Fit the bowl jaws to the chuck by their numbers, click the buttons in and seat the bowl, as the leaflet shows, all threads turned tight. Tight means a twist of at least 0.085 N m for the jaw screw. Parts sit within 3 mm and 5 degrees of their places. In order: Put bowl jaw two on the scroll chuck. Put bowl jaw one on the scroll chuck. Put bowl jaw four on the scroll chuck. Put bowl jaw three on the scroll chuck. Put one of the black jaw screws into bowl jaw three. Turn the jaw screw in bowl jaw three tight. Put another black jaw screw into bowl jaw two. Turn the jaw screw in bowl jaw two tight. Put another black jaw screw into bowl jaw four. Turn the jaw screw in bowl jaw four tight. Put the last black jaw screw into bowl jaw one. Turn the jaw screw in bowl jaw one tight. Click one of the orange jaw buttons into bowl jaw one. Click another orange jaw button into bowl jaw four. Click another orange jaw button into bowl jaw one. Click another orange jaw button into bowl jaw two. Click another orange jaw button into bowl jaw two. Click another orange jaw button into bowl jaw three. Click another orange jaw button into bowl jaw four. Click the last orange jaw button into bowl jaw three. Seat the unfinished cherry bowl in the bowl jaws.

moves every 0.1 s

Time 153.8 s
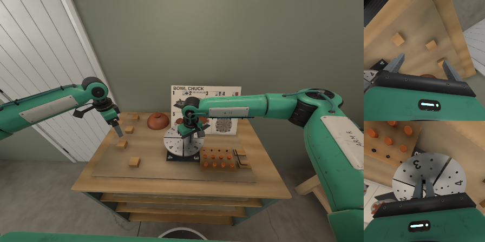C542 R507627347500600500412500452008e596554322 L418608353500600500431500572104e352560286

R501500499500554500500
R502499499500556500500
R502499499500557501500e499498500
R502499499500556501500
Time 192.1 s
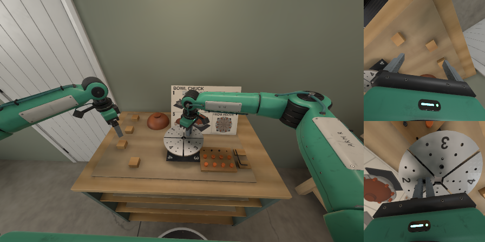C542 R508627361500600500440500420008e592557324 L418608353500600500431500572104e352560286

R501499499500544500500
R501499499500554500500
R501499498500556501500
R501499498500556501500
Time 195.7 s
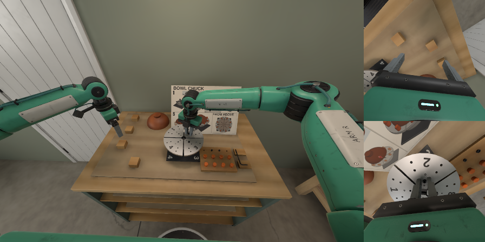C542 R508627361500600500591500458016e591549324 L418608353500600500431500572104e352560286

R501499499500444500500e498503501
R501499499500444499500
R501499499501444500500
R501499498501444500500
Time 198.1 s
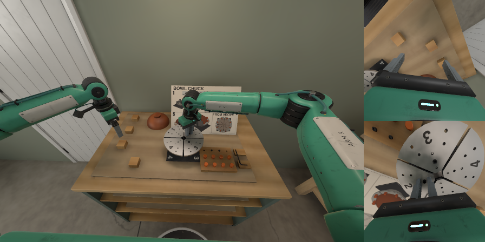C542 R508627361500600500417500445012e592556324 L418608353500600500431500572104e352560286

hold
R501499499
hold
R501499499501504500500
R501499499500523500500
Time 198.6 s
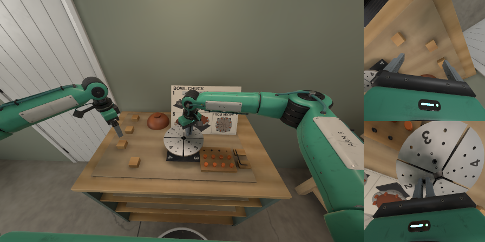C542 R508627361500600500415500447008e592556324 L418608353500600500431500572104e352560286

R501499499500544500500
R501499499500554500500e499497500
R501499499500555500500
R501499499500556501500
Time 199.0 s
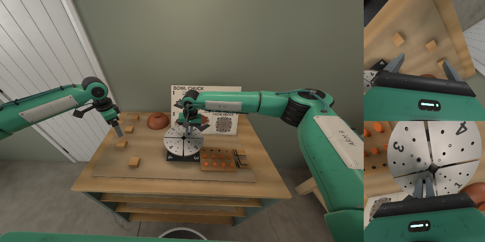C542 R508627361500600500401500516008e592555324 L418608353500600500431500572104e352560286

R501499499500557501500
R501499499499556501500e497498501
R501499499499556501500
R501499499500555500500
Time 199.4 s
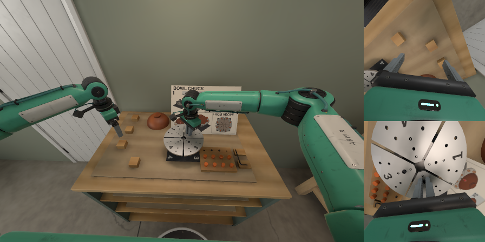C542 R508627361500600500438500579008e592554324 L418608353500600500431500572104e352560286

R501499499500555500500
R501499499500556500500
R501499499500556500500e496495501
R501499499500556500500
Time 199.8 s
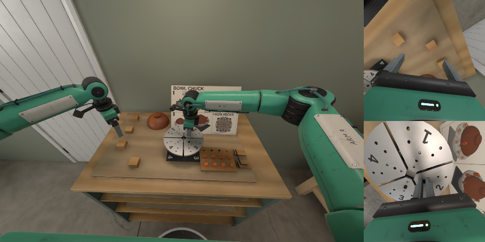C542 R508627361500600500527500596008e591553324 L418608353500600500431500572104e352560286

R501499499499556501500
R501499499499556501500
R501498499500556500500
R501498499500555500500e496496501
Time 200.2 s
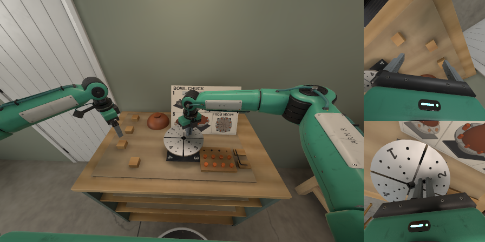C542 R508627361500600500584500554008e591552324 L418608353500600500431500572104e352560286

R500498499500556500500
R500498499500557500500
R500498499500556501500e498495500
R500498498500556501500
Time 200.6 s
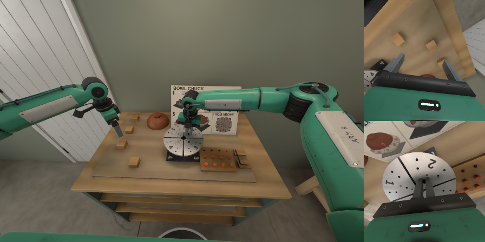C542 R508627361500600500593500464008e590549324 L418608353500600500431500572104e352560286

R500498498499556501500
R500498498499556501500
R500498498500556500500
R500498499500556500500e496493500
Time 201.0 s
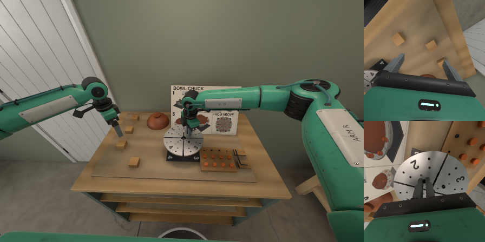C542 R508627361500600500536500407008e590548324 L418608353500600500431500572104e351560286

R500498499500552501510
R500498499500533501508
R501499498500509500500
R502500499500479500500
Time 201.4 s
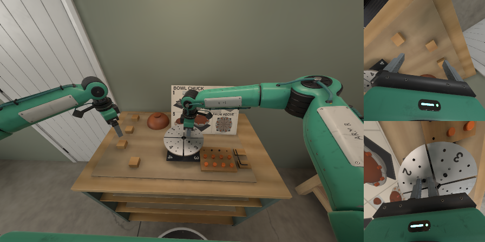C542 R508627361500600500487500401016e589545324 L418608353500600500431500572104e352560286

R502500499500456500500
R502499499500446500500
R501499499500444500500
R500499499501444500500
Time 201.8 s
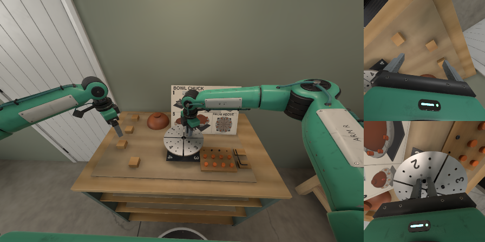C542 R508627361500600499558500418016e590548324 L418608353500600500431500572104e352560286

R501499499501444500500e499504501
R501500499501443500500
R501499499501444500500
R501499498500444500500
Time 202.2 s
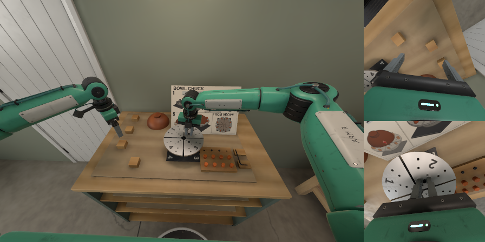C542 R508627361500600500597500477016e591550324 L418608353500600500431500572104e352560286

R501499499500444500500
R501500499501444500500
R501499499501444500500e500501500
R501499499501444500500
